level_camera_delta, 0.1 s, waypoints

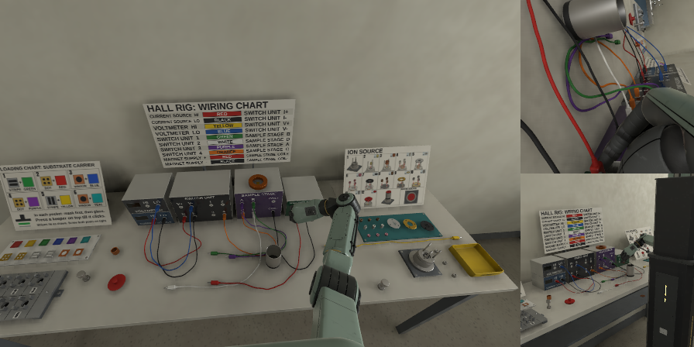R 158 784 588, -20 77 60, -96 -4 -26, 1, tips 21 42 149, 22 69 151, 8 54 76, -13 52 67. Base. Head 86 42. Camera 840, 0 67 74, 100 0 0

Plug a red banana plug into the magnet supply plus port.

R503500505500501500499t501509497i501491497m500500500r500500500 B500500500 E497501
